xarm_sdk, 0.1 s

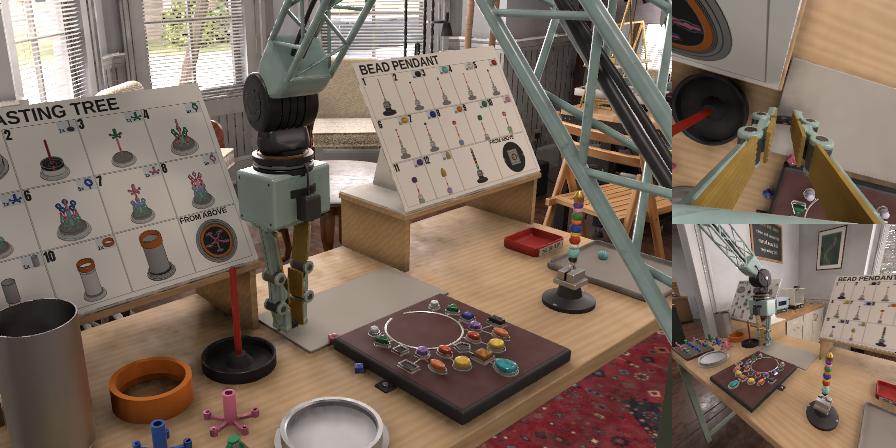R 833 -138 43, 0 0 -100, 13 -99 0, 22. Base. Camera 7 457 559, 72 -60 -34, -65 -76 -2
arm.set_servo_cartesian([832.7, -137.5, 42.9, 179.9, -0.1, 7.4])
arm.set_gripper_position(106)
base.move(0.0, 0.0, 0.0)

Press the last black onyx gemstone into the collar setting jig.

arm.set_servo_cartesian([809.1, -142.2, 71.9, 179.9, -0.1, 14.4])
arm.set_gripper_position(68)
base.move(0.1, 0.1, 0.0)
